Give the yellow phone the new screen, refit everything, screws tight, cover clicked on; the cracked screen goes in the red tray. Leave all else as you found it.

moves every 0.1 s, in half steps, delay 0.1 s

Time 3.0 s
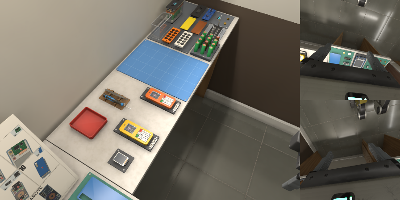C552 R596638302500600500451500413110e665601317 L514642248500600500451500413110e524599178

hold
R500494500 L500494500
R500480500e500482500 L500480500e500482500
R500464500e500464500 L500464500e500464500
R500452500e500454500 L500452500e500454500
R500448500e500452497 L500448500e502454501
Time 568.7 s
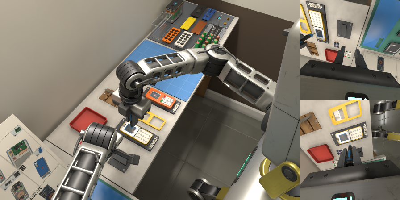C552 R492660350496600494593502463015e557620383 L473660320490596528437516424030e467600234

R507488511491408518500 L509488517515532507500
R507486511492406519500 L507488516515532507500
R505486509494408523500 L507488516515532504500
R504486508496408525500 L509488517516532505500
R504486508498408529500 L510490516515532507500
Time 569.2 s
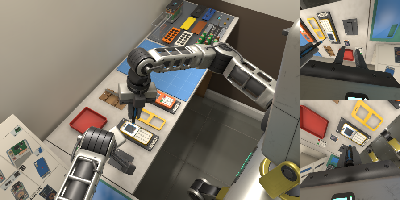C552 R494656352487597482591519537015e564623390 L475657324495591542419521446030e467604230

R505486507499410530500 L509490515515532507500
R502486504501410534500 L509488515515532504500e502506488
R502486501503410535500 L509488515515534504500
R502488501504412537500 L509488515515532507500
R500490497506414541500 L510490516515532507500
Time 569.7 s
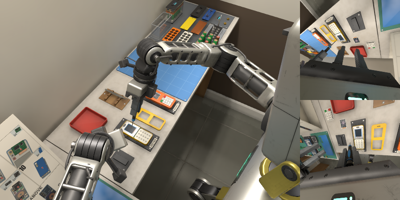C552 R494653353478592468526537589015e570627393 L478654328505584554405521476030e467607227

R498492496506414543500 L510488516516532505500
R498492496509416546500 L509488515516532505500
R498494496511418547500 L509486515515532507500
R498494496511420550500 L512488514515534507500
R498494496513420554500 L512488514515534507500
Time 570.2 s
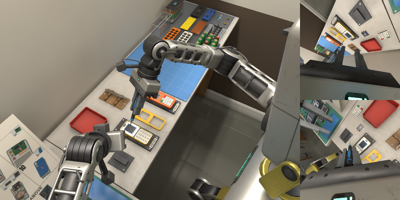C552 R494651352470584455443522579015e574634395 L481651332518577562402516508030e466611226

R499496494515422555500 L510488513515532507500
R499496494516424557500 L511488512515532507500
R498496493518426558500 L511488512516532505500
R498496493520428562500 L511488512516534505500e496508515
R499498494521430563500 L511488512515532507500
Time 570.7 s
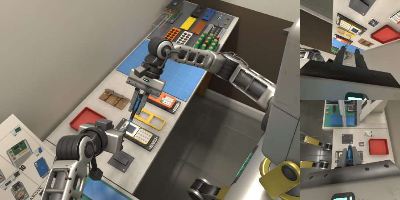C552 R494649351463574444407471523015e577641395 L483647335533569565408508539030e465614228

R500498497522434566500 L511490512513530506500
R500500497523436567500 L510490510512526504500
R500500497525438568500 L505494507507516503500
R501502498525442568500
R500502497521454557500
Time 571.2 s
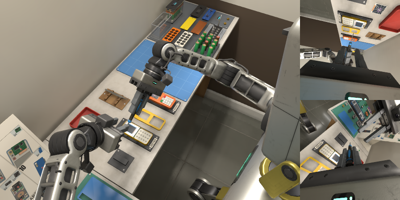C552 R494650350456560433452421462015e581650394 L485645337542565563417500556030e464616231

R498500499516466541500 L500500500500500500500
R500500497510482523500
R498500499
R500500500
hold
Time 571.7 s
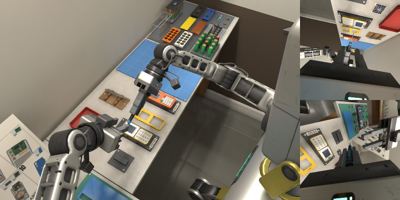C552 R493649350455557432468418453015e582652394 L485645337542565563417500556030e464616231

L502502501
L507512511
L514524521
L519528528
L519528528
L517528527
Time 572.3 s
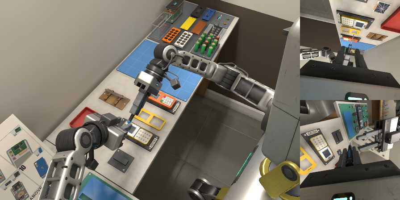C552 R493649350455557432468418453015e582652394 L488650342543565563417500556030e463618236

L516526525
L510516516
hold
hold
L500500500500500500470
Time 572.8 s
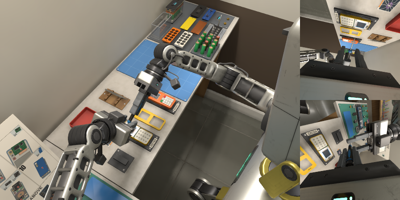C552 R493649350455557432468418453015e582652394 L491654346542565563417500556030e462619239

L500500500
hold
hold
hold
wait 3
R500500500500500500519
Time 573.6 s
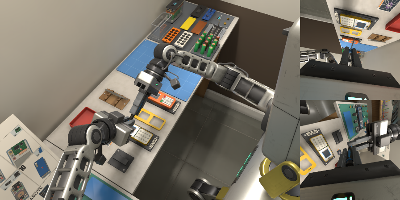C552 R493649350455557432468418453016e582652394 L491654346543565563417500556010e462619240

hold
hold
hold
R507490513
R522470536
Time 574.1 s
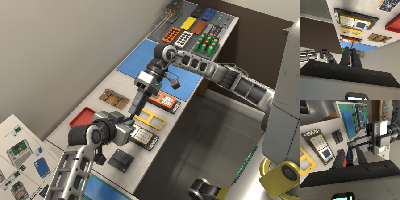C552 R495648351455557432468418453034e582652394 L491654346542565563417500556010e462619239

R536456552
R537454556
R527464542
R514482521
hold
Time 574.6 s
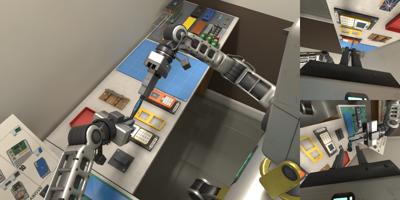C552 R501639362455557432468418453034e587647398 L491654346542565563417500556010e462619239

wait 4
R498502499
hold
hold
hold
R533506513512502492500 L496504512496488499500e501484508
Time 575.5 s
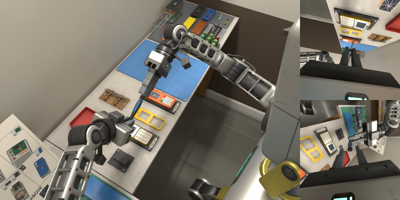C552 R501640361455557432468418453034e587647398 L491654346542565563417500556010e462619239

R567512525524504483500 L491510524490474497500e502470520
R588514534527504478500 L491512531487468497500
R589514536529504477500 L489514532486466499500
R591514537530504475500 L488516534484466498500
R592514538532504477500 L489514532485466496500
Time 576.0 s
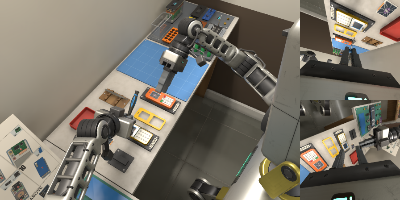C552 R522643370465579450452439436034e601640403 L488658354526572564405508530010e463611248

R592514538532504477500 L489514532485464496500
R592514538530504475500e563456507 L488514531487464497500
R592514538530504475500e576444504 L489514530487466497500
R594512539530504475500e575444499 L489514530487466497500
R595512538530504475500e565458493 L491516531485464496500
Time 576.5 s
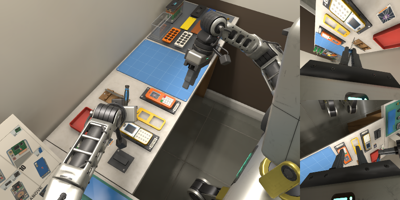C552 R545647379481595474440468426034e619629404 L486661361510579561401512501010e467602260

R592510538529504477500e562470490 L488514531485464496500
R587510536527504478500e555476485 L489514530487464497500
R576508530525504479500e548484488 L490514528487466497500
R546504519516502487500 L492514529485466496500
L491514531485466496500
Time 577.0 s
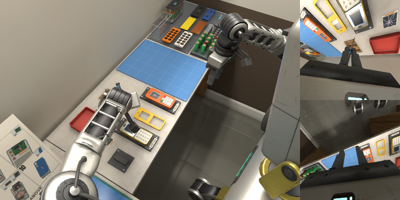C552 R567649388500600499434499425034e633623401 L483665370495586551406513468010e473598275

L490516528484466498500
L490514528486466499500
R500500500 L492514527487466497500
L492514527487464497500e539508557
L493514528487464497500
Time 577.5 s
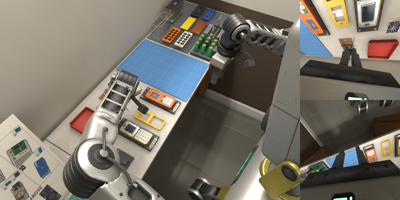C552 R568649389500600500434500425034e633623401 L480669377484592535422510438010e482600291

L492512529487466497500
L490516528485466496500
L494518526487468497500
L497530520490476500500
L497542513493484499500
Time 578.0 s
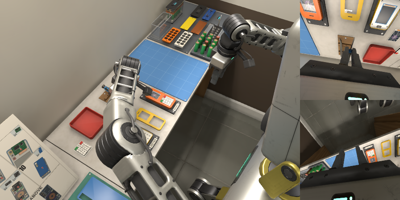C552 R568649389500600500434500425034e633623401 L479674384478596517445502416010e494609305

L496550505
L499548502
L500536500
L499522502
L500510500
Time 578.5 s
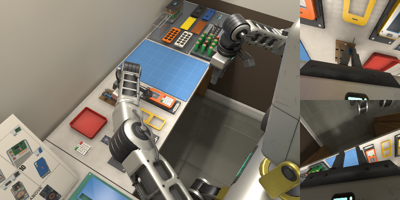C552 R568649389500600500434500425034e633623401 L478685385478597513449500414010e495617308

L500502500500500500516
hold
hold
hold
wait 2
L498474499
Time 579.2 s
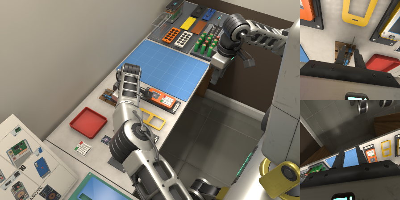C552 R568649389500600500434500425034e633623401 L478686385478597513449500414026e495617308

L493452492
L479452468498500496500
L464470443496500492519
L452484426493500489500
L448494418493500489500
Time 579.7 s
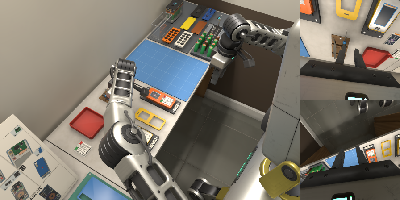C552 R568649389500600500434500425034e633623401 L473677377481598512449501414045e485609298

L445500415493500489500
L443502414493500487500e450492432
L445502415493500487500e457494435
L445500415492500488500e463498434
L445500415493500489500e467500435
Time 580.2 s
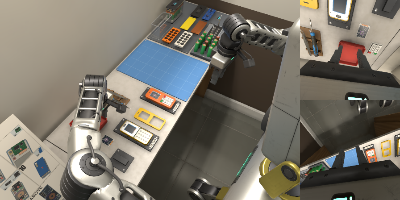C552 R568649389500600500434500425034e633623401 L458676354492600506449501414045e472607280

L447502419493500489500e472504442
L459516436493500492500e480512458
L474528459495500493500e487518474
L488524480e495510491
hold
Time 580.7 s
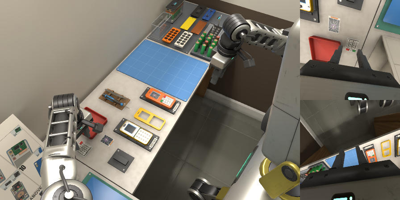C552 R568649389500600500434500425034e633623401 L447681337500600501449501414045e467610270

L500500500
hold
L500504500
L502522501
L500542503499502502500
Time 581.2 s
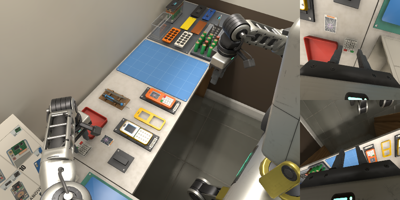C552 R568649389500600500434500425034e633623401 L447681337500600501449501414045e467610270

L499538502
L500522500
L500508500
hold
hold
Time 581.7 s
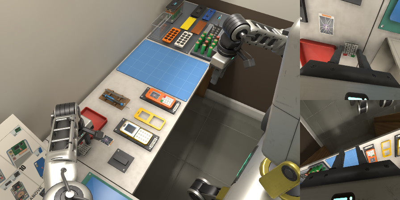C552 R568649389500600500434500425034e633623401 L447688338499600500448500414045e467613271

L500500500500500500460
L500500500500500500460
L500500500500500500462
hold
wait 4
L500474500
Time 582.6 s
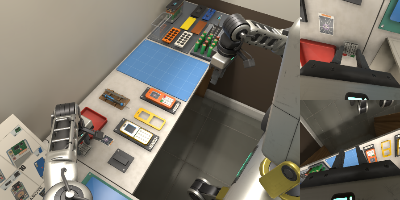C552 R568649389500600500434500425034e633623401 L447688338499600500448500414038e467613271

L504448501
L526440506
L552454511e508464499
L577474516e509470505
L595492519e511476512
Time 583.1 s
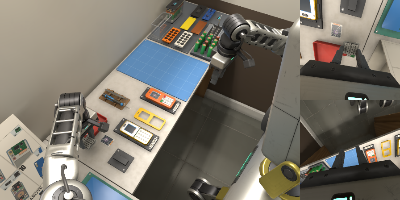C552 R568649389500600500434500425034e633623401 L457676340499600500448500414038e468606270

L601500522e513480518
L602502520501498498500e514484524
L601500522e517484527
L602500520
L603500521
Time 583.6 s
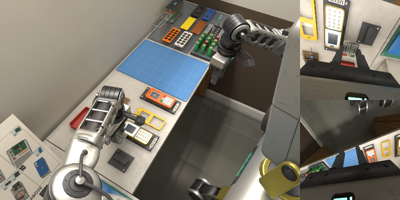C552 R568649389500600500434500425034e633623401 L485677345499600501449500414038e473601277

L598502522
L574516516
L547530509
L522524505
hold
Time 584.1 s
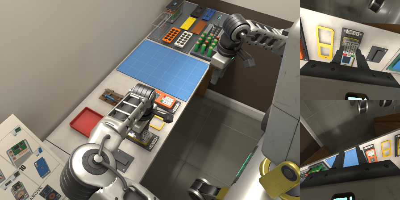C552 R568649389500600500434500425034e633623401 L502681349500600501449500414038e477602285

L500502500
hold
hold
L498506499e503496502
L498512499499500502500
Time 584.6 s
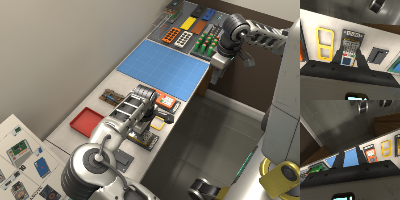C552 R568649389500600500434500425034e633623401 L501682349500600501449500414038e477602285

L500512500
L500508500
L500506500
L500506500
hold
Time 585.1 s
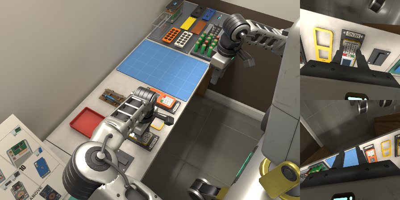C552 R568649389500600500434500425034e633623401 L502684349499600500449500414038e478602286

hold
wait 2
L500500500500500500510
L500500500500500500509
hold
hold
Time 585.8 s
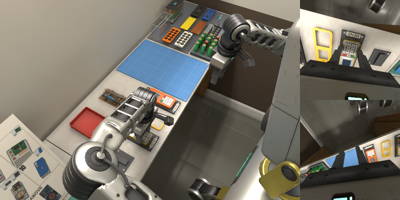C552 R568649389500600500434500425034e633623401 L502684349499600500449500414047e478603286

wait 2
L501478506
L504458514
L513462538
L520478562500500500518
L524490578
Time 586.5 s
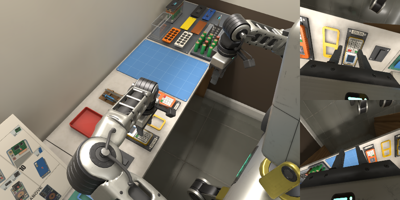C552 R568649389500600500434500425034e633623401 L504677357499600500449500414063e482602291

L524500578501500498500e550520563
L519516559
L512528536
L505522517
hold
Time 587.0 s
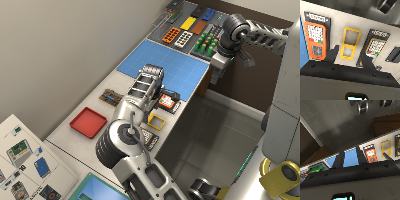C552 R568649389500600500434500425034e633623401 L508680370500600501449500414065e490607302

hold
L500500500
L500504500
L500518500
L500534500
L499536502
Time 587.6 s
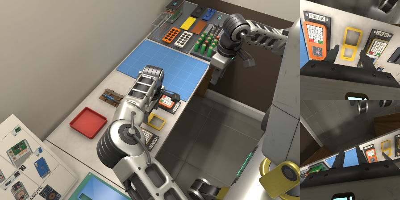C552 R568649389500600500434500425034e633623401 L508683370500600501449501414065e490610303

L497530500
L498520499
L500510500
L500504500
L500502500497500500500
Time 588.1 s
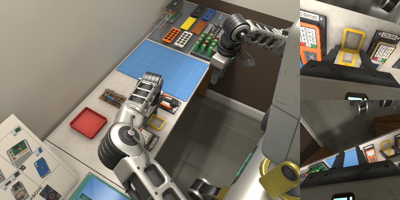C552 R568649389500600500434500425034e633623401 L508689370500600501449501414065e490612303

L500500500497500500460
L500500500500500500460
L500500500501500498460
L500500500500500500490
L500500500500500500490
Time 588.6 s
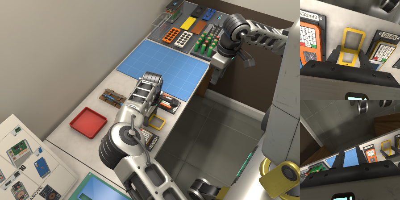C552 R568649389500600500434500425034e633623401 L508689370500600500449500414054e490613303

L500500500500500500490
hold
hold
L501472498
L498446496e499466492
L485438483e486456473
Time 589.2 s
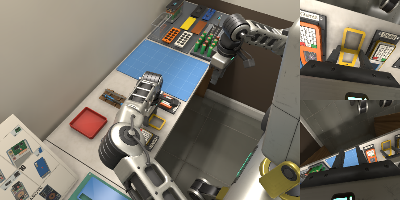C552 R568649389500600500434500425034e633623401 L508685370500600500449500414055e490609302

L469450462e470462461
L453472440500500500500e452468438
L443494427e447478432
L453518437
L470532461500500500500
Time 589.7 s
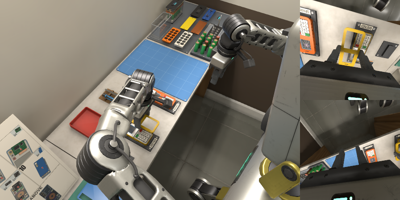C552 R568649389500600500434500425034e633623401 L497677356500600501449500414055e479602288

L487526482
hold
hold
hold
L500508500498500499500
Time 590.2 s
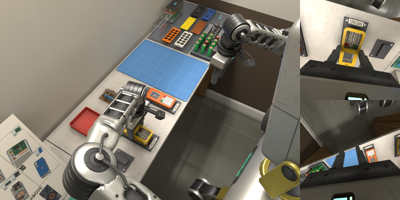C552 R568649389500600500434500425034e633623401 L495681353500600501449501414055e477604286

L500514500497500500500
L500514500
L500510500
L500508500
L502506501
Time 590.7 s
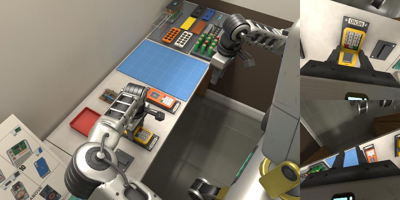C552 R568649389500600500434500425034e633623401 L495684353500600500449499414055e477605287

L502506501
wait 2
L500506500
hold
L498506499
hold
L500506497
hold
L502506497
hold
L503506500
hold
L503506502
hold
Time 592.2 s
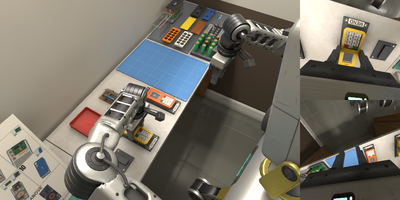C552 R568649389500600500434500425034e633623401 L495684353500600500449499414055e477605287

L500506503
L499502502
L497502500
hold
L498502499
hold
L500502497
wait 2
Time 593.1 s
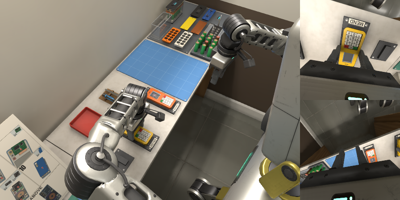C552 R568649389500600500434500425034e633623401 L495685353499600500449499414055e477606287

L500502500
hold
hold
L500504500
L500506500
L500508500
L500512500
L500514500
L500516500
hold
hold
L501518498
L501520498
L501522498
L500524497
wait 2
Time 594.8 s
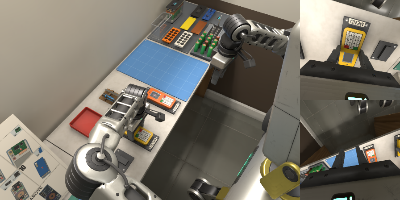C552 R568649389500600500434500425034e633623401 L495685353499600500449500414055e477606288

hold
L500512500
L500502500498500499510
L500500500
L500498500
hold
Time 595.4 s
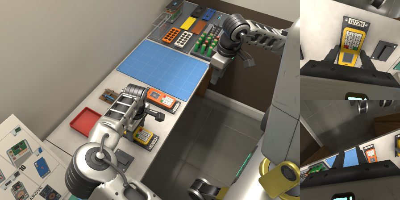C552 R568649389500600500434500425034e633623401 L495685353500600499449499414065e477606288

L500496500
L500486500
L500472500e504480495
L500466500e505476497
L500468500
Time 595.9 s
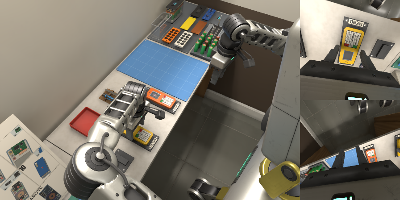C552 R568649389500600500434500425034e633623401 L495680353500600499449499414065e478603287

R500500500 L500480500
hold
hold
hold
L466498488500500500477
L432498476
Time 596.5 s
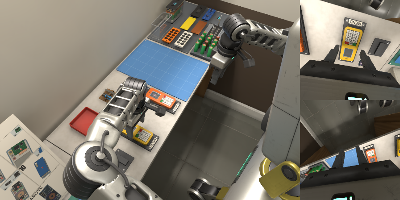C552 R568649389500600500434500425034e633623401 L494677353500600499449499414062e477602285

L410498469503500500500
L408500468
L424512473e481510467
L450526483e490512484
L475520493
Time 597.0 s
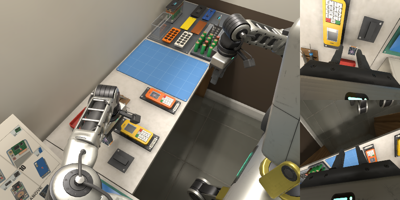C552 R568649389500600500434500425034e633623401 L473679345500600501449501414042e471605275

hold
L500500500
hold
L500504500
L500518500
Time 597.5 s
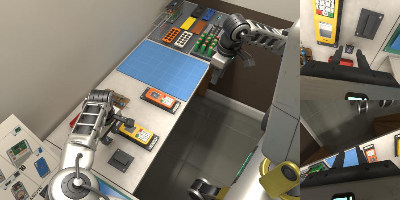C552 R568649389500600500434500425034e633623401 L471681344500600500449500414042e470606275

L500534500
L500536500
L500530500
L500520500500502500500
L500512500
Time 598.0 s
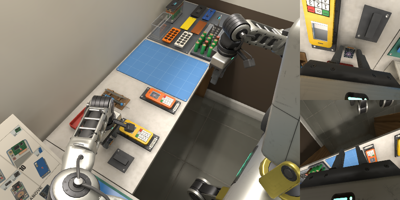C552 R568649389500600500434500425034e633623401 L471688344500600500448500414042e470610276

L500504500500500500500
hold
hold
L500500500500500500497
hold
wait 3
